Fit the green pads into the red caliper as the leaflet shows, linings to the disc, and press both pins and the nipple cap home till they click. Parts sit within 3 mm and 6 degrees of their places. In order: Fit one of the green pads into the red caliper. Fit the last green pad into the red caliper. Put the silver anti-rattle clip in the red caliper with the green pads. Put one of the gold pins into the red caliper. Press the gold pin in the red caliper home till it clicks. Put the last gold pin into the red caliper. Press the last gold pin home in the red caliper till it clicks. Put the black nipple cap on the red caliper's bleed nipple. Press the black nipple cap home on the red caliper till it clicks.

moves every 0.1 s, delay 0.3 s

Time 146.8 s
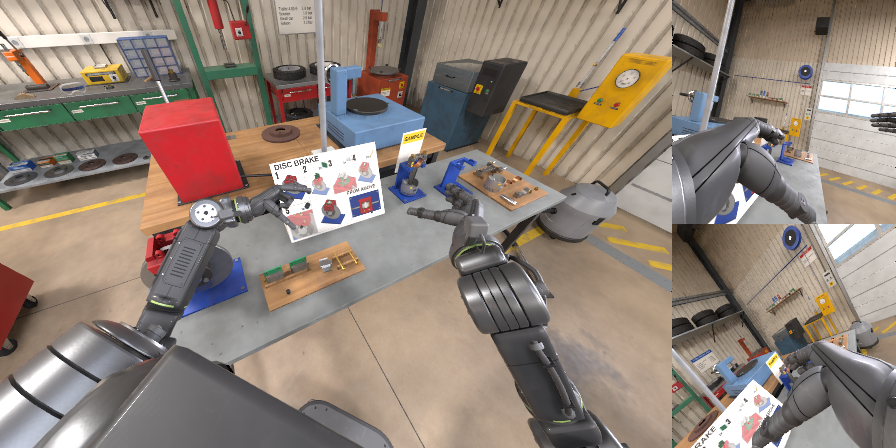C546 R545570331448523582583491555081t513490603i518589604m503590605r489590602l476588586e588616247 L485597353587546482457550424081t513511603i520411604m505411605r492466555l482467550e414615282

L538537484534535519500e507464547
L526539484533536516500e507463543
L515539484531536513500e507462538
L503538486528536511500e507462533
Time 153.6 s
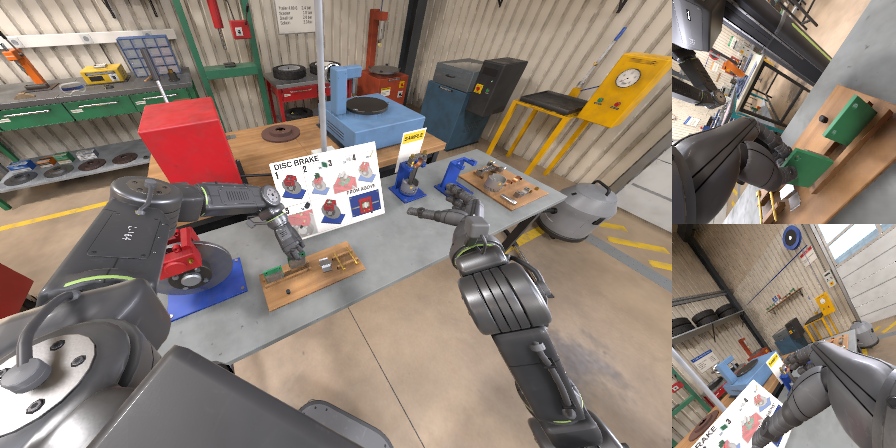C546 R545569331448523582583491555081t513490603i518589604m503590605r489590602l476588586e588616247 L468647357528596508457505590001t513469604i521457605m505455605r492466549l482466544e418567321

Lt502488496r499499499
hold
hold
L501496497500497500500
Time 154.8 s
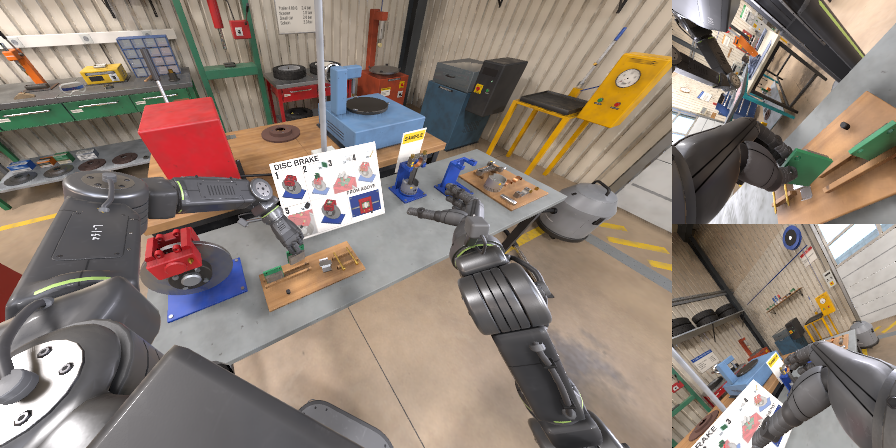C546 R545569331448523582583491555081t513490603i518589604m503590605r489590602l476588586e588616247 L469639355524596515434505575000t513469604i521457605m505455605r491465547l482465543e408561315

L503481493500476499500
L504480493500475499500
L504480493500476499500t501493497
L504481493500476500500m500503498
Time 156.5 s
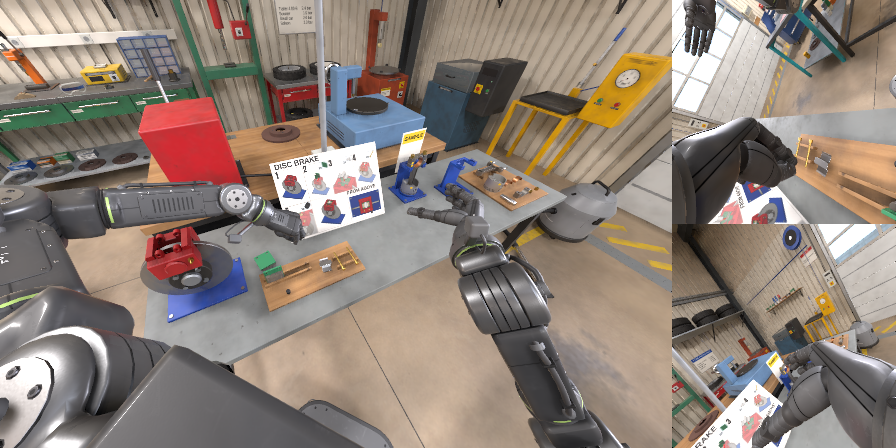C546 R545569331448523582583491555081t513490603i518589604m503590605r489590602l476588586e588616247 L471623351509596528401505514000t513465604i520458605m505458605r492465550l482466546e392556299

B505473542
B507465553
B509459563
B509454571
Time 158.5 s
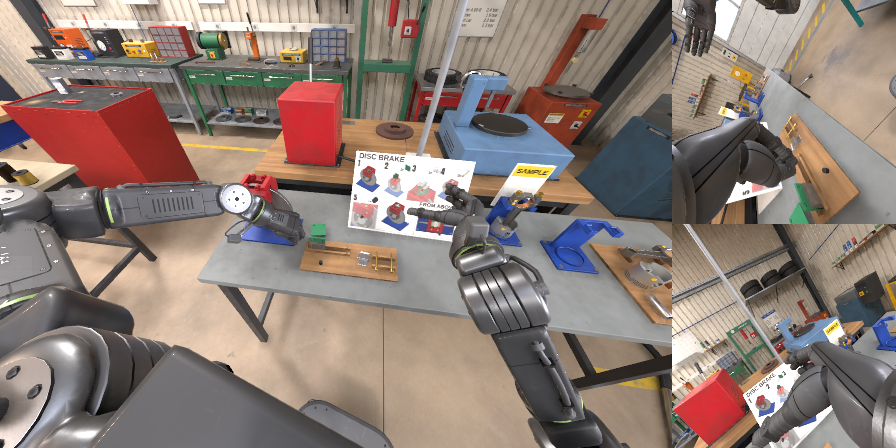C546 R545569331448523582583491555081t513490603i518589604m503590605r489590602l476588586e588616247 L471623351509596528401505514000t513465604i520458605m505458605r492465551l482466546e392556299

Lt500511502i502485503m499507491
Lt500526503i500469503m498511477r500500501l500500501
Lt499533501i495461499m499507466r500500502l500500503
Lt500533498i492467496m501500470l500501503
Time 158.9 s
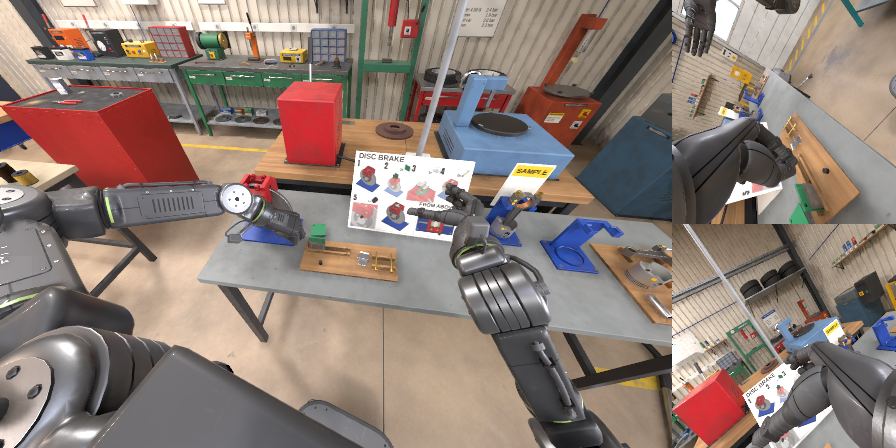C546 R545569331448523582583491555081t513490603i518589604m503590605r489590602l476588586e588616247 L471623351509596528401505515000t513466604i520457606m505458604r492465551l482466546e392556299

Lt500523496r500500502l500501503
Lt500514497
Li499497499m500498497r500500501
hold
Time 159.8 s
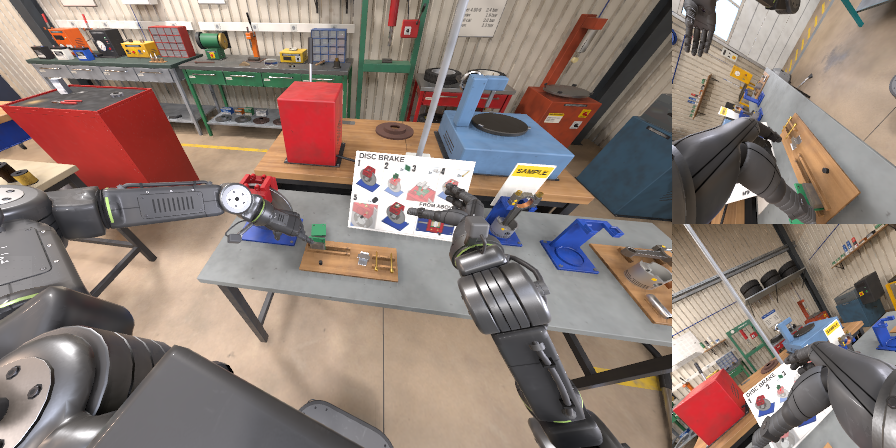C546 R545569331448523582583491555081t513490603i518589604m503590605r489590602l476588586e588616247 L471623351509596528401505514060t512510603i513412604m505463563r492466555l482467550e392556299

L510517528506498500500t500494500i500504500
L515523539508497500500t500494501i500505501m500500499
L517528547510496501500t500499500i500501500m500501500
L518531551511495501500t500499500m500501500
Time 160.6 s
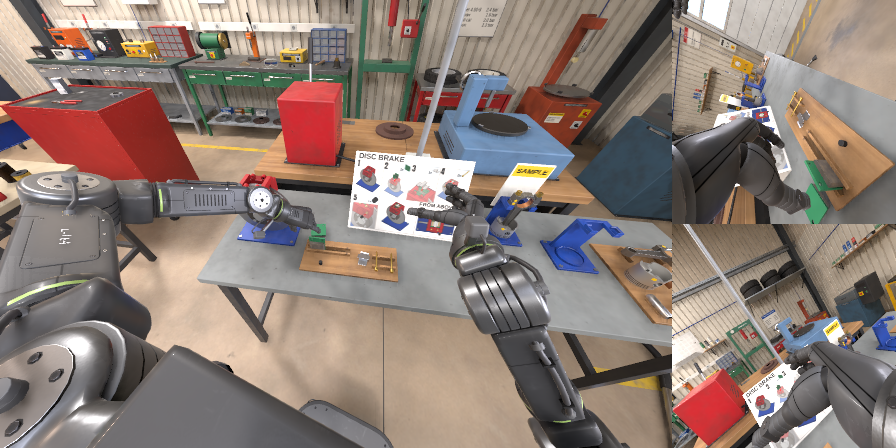C546 R545569331448523582583491555081t513490603i518589604m503590605r489590602l476588586e588616247 L478636374506591542400502509043t513499605i513423605m505464562r492466555l482467550e406561314

L509536553517493501500
L506535548518493501500
L503533541517493500500
L501526531514494500500
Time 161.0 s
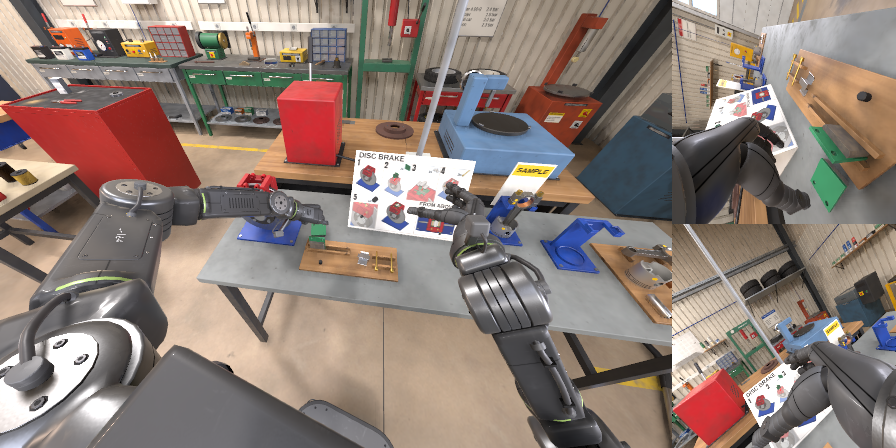C546 R544569331448523582583491555081t513490603i518589604m503590605r489590602l476588586e588616248 L483647393502582557400501502043t513498605i512422605m505463562r492466555l482467550e419572320

L499520520510495501500
L499512511
L499505504
hold
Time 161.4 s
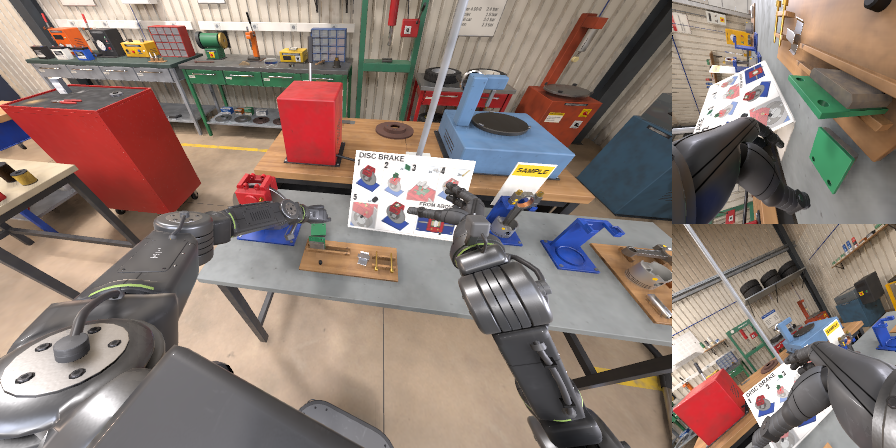C546 R544569331448523582583491555081t513490603i518589604m503590605r489590602l476588586e588616247 L483657406498572569400501496043t513498605i512422605m505463562r492466555l482467550e429589319

hold
hold
L500503499
L499507499
L499513499
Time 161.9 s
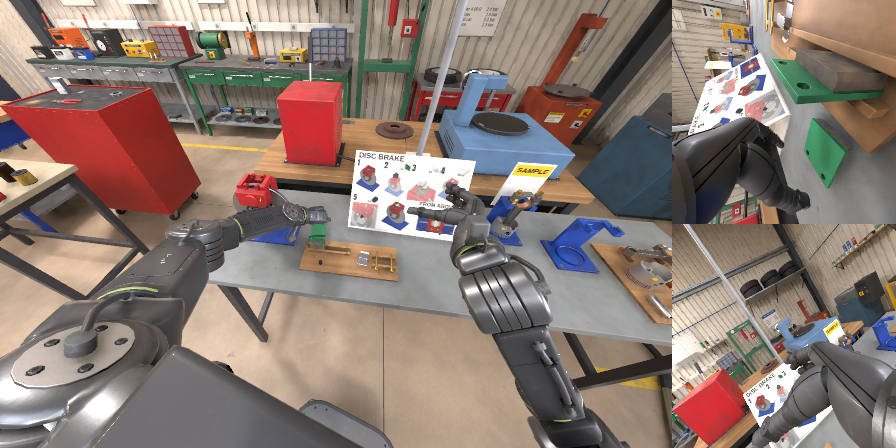C546 R544569331448523582583491555081t513490603i518589604m503590605r489590602l476588586e588616247 L483659407496571571400500495043t513498605i512422605m505463562r492466555l482467550e431591319

L498516499
L499516498
L499514498
L500511498
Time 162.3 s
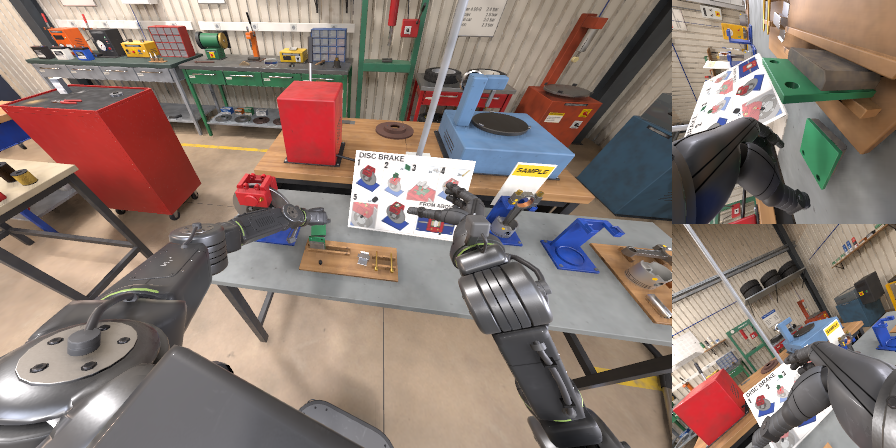C546 R544569331448523582583491555081t513490603i518589604m503590605r489590602l476588586e588616248 L482662408496571571400500495043t513498605i512422605m505463562r492466555l482467550e434595317

L500509498
hold
hold
hold
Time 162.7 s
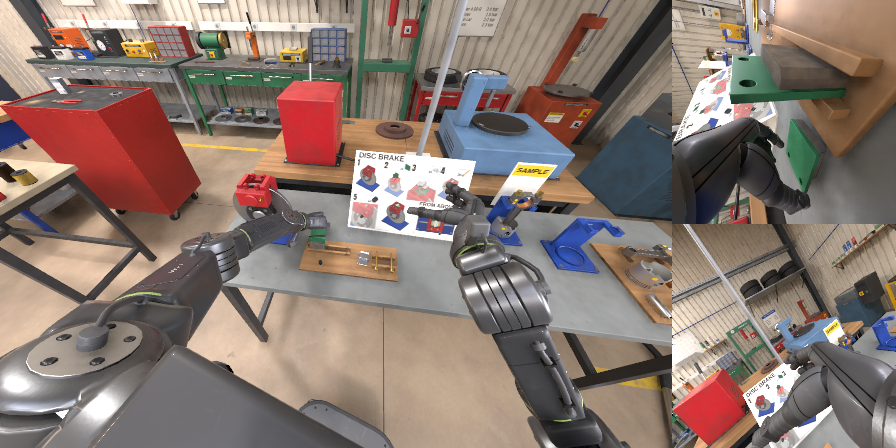C546 R544569331448523582583491555081t513490603i518589604m503590605r489590602l476588586e588616247 L482667408496571571400500495043t513498604i512422605m505463562r492466555l482467550e438599316

L500499499t500498500i500502500
Lt500496500i500505500
Lt500496500
Lt500496500i500505500
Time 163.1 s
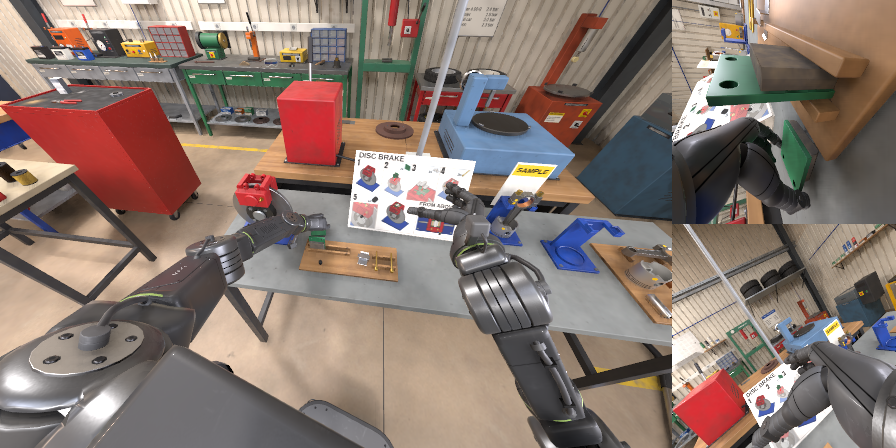C546 R544569331448523582583491555081t513490603i518589604m503590605r489590602l476588586e588616248 L482668408496570571400500495043t513498604i513423605m505463562r492466555l482467550e439599316

Lt500501500i500505500
Lt500501500i500501500
Lt500495500i500505500m500500499
Lt501490500i501509500m500500497r500500497l501500498
hold
Lt500490500i501510500m500500497
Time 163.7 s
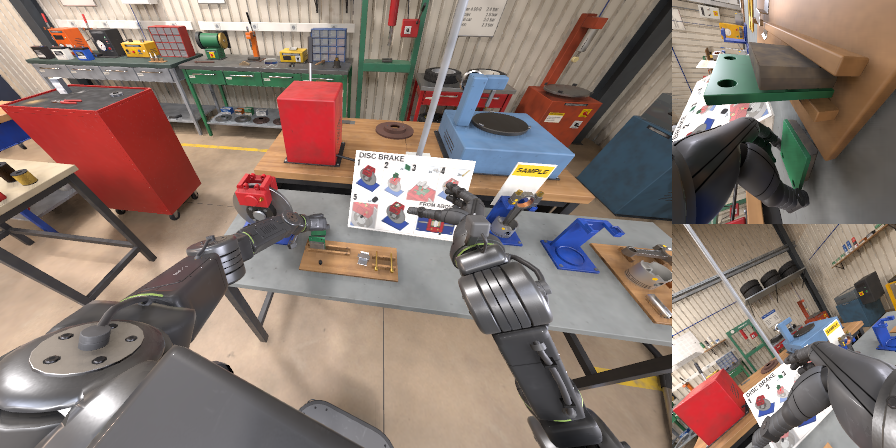C546 R544569331448523582583491555081t513490603i518589604m503590605r489590602l476588586e588616247 L482668408496570571400500495038t513496604i512428605m505463562r492466555l482467550e439599316

Lt500490500m500500497r500500498l501500498
Lr500500498
Lm500500497r500500498l500500498
hold
Lm500500498r500500498l500500498
Lm500500498r500500498
hold
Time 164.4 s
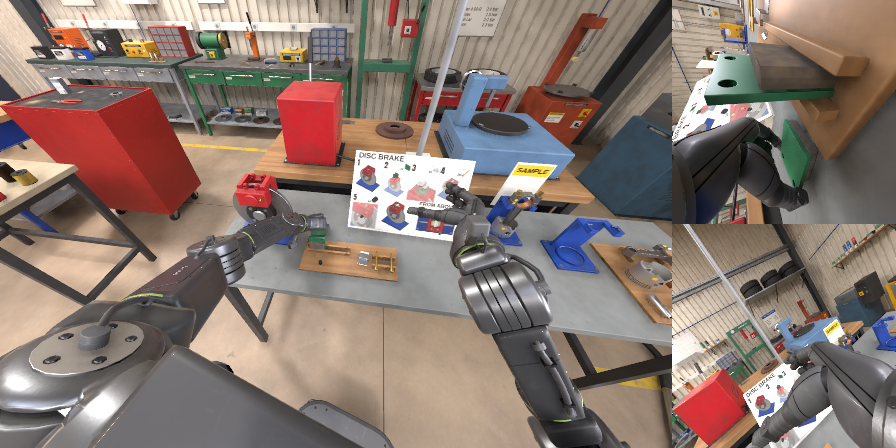C546 R544569331448523582583491555081t513490603i518589604m503590605r489590602l476588586e588616247 L482668408496570571400500495037t513495604i513429606m505463556r492466550l482467545e439599316

L500498498m500500498r500499498l500499499
hold
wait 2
L500494497
L500490495498500500500
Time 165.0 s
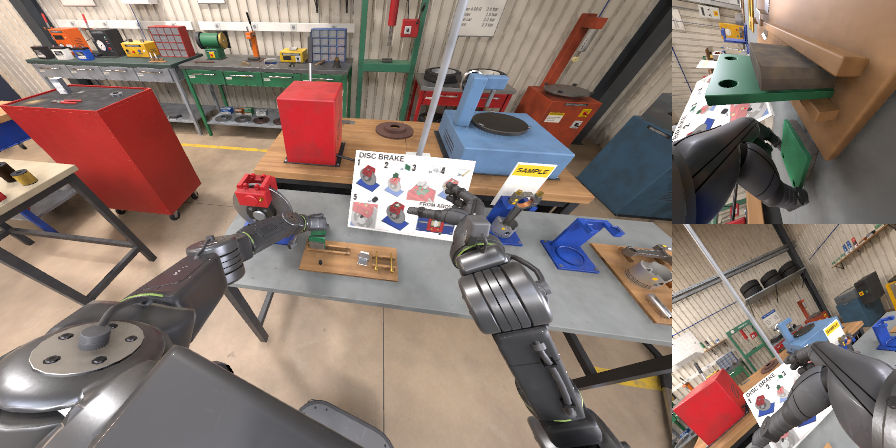C546 R544569331448523582583491555081t513490603i518589604m503590605r489590602l476588586e588616247 L482668408496570571400500495037t513495604i513429606m505463553r492466548l482466544e439599316

L501485493496500500500
L501483491495500499500
L501482490494500499500e485475509
L501482488493500499500e486474509
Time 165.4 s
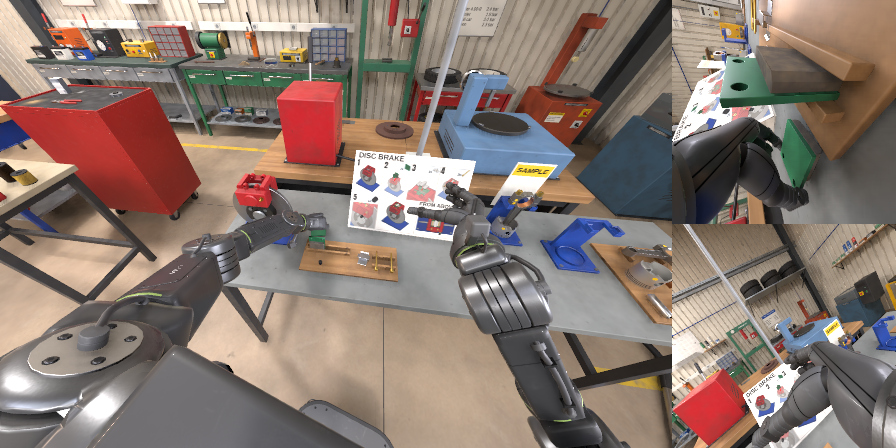C546 R544569331448523582583491555081t513490603i518589604m503590605r489590602l476588586e588616247 L482666407496572570400500494037t513495605i513429606m505463553r492465548l482466544e435597316

L500483487492500500500
L500484486492500500500
L500485486492500500500
L500484486492500500500
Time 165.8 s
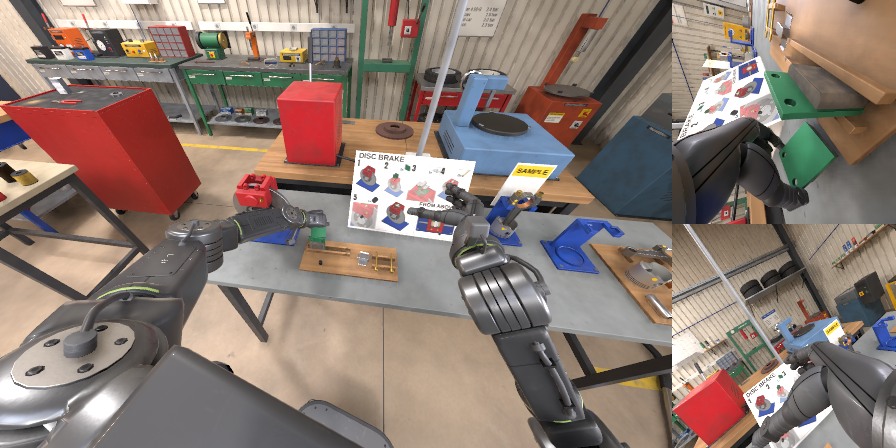C546 R544569331448523582583491555081t513490603i518589604m503590605r489590602l476588586e588616247 L482661403497577564400501494037t513495605i513429606m505463553r492465548l482466544e430589319

L501484486493501500500
L501483486493500500500
L501481487493500500500
L501478489493500499500
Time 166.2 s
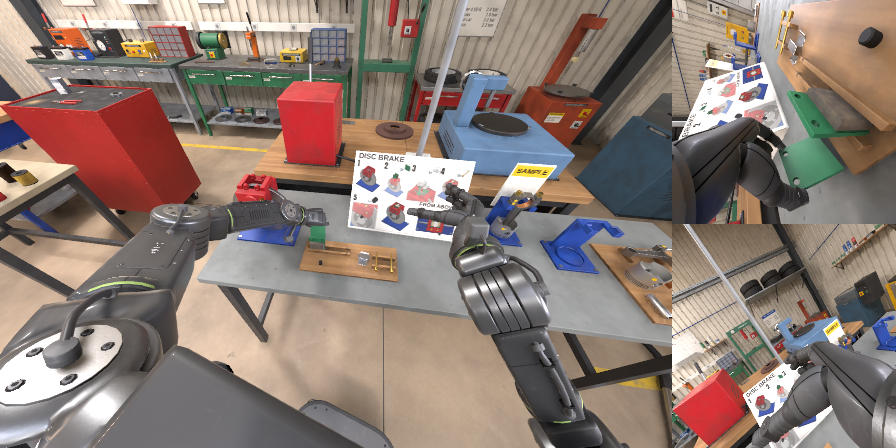C546 R544569331448523582583491555081t513490603i518589604m503590605r489590602l476588586e588616247 L482656399497582557400500494037t513495605i513429606m505463553r492465548l482466544e426581321

L501474492494500500500
L500470495496500500500
L501467498496500500500e496476503
L501467499e496477502
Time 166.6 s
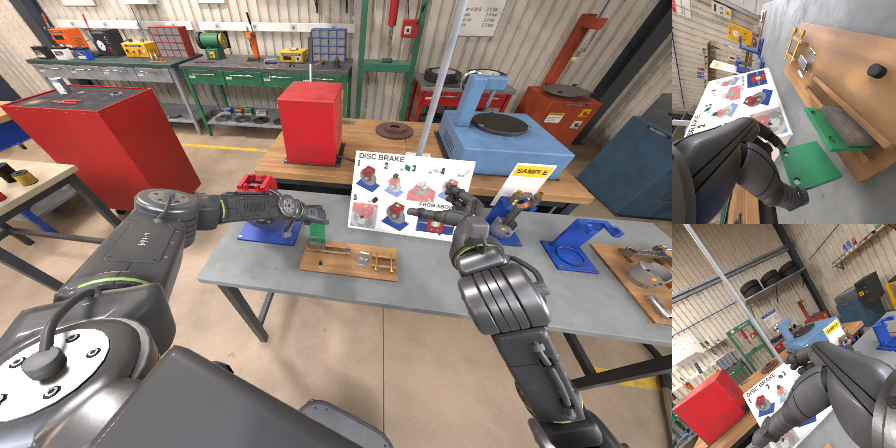C546 R544569331448523582583491555081t513490603i518589604m503590605r489590602l476588586e588616247 L482650395497586551400500494037t513495605i513429606m505463553r492465548l482466544e422573322

L501471500497500500500
L501477499
L500485499
hold
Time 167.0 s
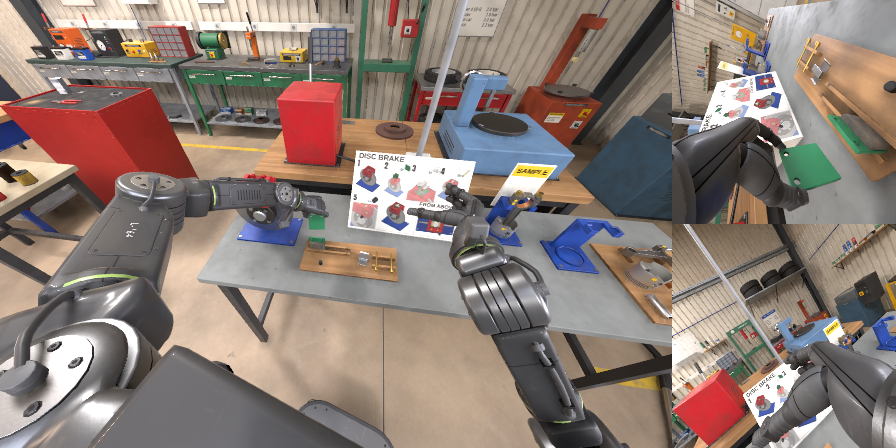C546 R544569331448523582583491555081t513490603i518589604m503590605r489590602l476588586e588616247 L482640395497588547400500494037t513495605i513429606m505463553r492465548l482466544e421565322

hold
hold
hold
L499493498500501500500
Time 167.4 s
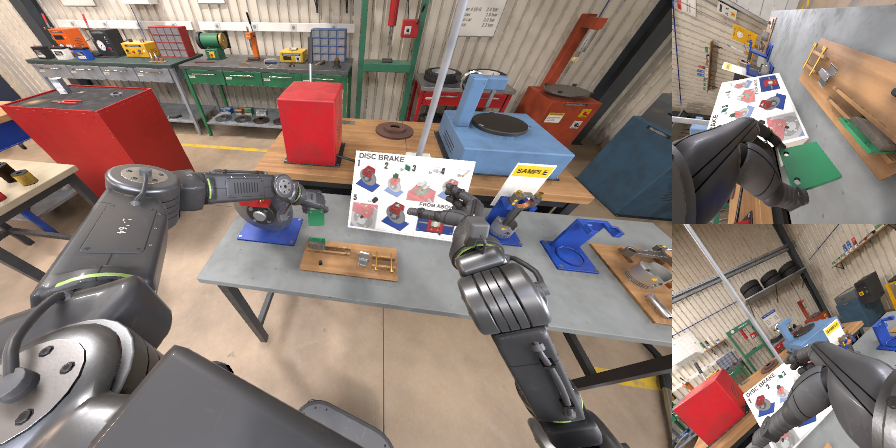C546 R544569331448523582583491555081t513490603i518589604m503590605r489590602l476588586e588616247 L482636395497589546400500494037t513495605i513429606m505463553r492465548l482466544e420563322

L496486498
L490473498501502500500
L485461498502502500500t501490500i500509499m500499499r499499499l500499499
L480449497503503499500
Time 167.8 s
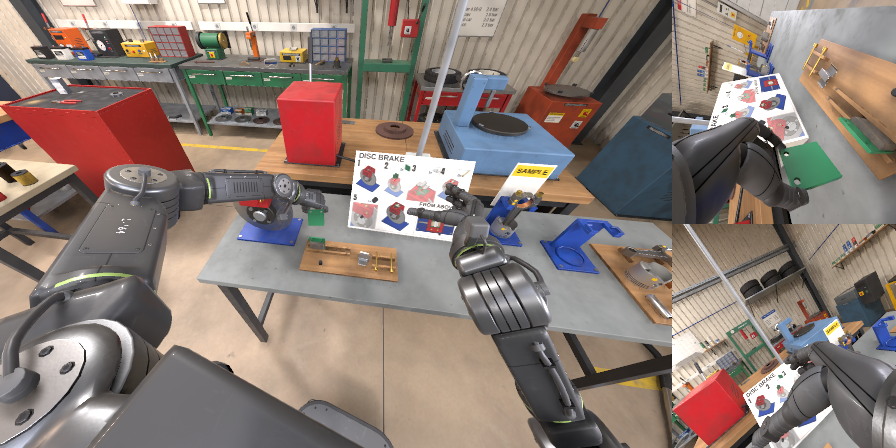C546 R544569331448523582583491555081t513490603i518589604m503590605r489590602l476588586e588616247 L482635395498589546400500495037t513495605i513429606m505463553r492465548l482466544e419563322

Re500500500 L478442497504504499500e475479485
L476438497504504499500e476479484
L475438498504504500500
L471440499504504500500
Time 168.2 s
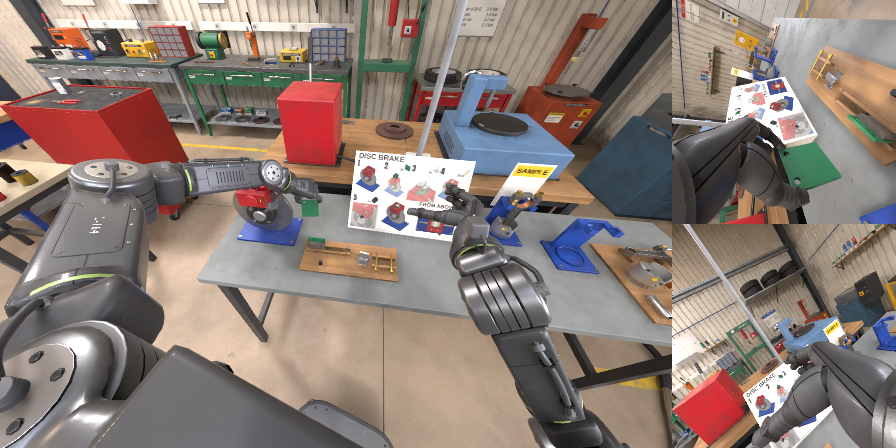C546 R544569331448523582583491555081t513490603i518589604m503590605r489590602l476588586e588616247 L476620395500587549400501498037t514495605i513429605m505462552r491465547l482465543e411557318

L466444500504505500500
L457450502504505499500
L450458504505505499500
L443469507505505499500
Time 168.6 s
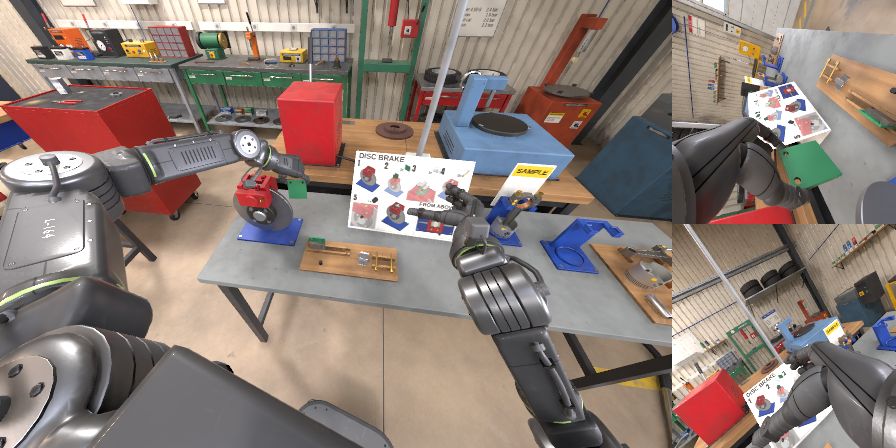C546 R545569331448523582583491555081t513490603i518589604m503590605r489590602l476588586e588616247 L466600395503584553400501503037t514495605i513429605m505462552r491465547l482465543e403552312

L440480508505505499500
L442492509504505499500t499490500r500499500l500499500e495502494
L450501508504504500500e498502498
L465508505503502500500e500502501
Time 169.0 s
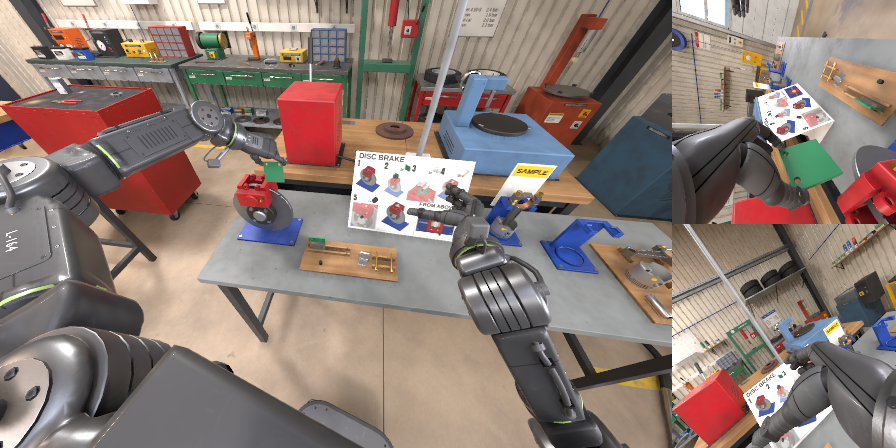C546 R545569331448523582583491555081t513490603i518589604m503590605r489590602l476588586e588616247 L448588397507581558400502509037t514495605i513429605m505462552r491465547l482465543e398552306

L481511502
L493508500
hold
L500500498
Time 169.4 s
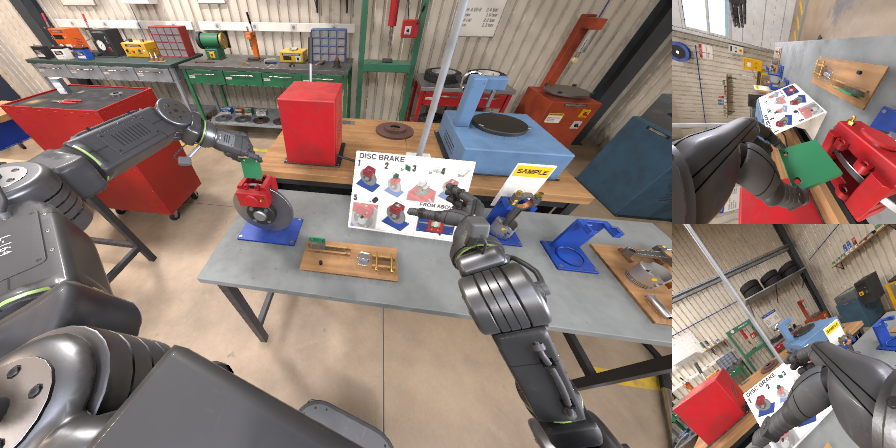C546 R545569331448523582583491555081t513490603i518589604m503590605r489590602l476588586e588616247 L434590400510579560401503513037t514495605i513429605m505462552r491464547l481465543e397553305

hold
Lt498490500
hold
L501499499500500501500
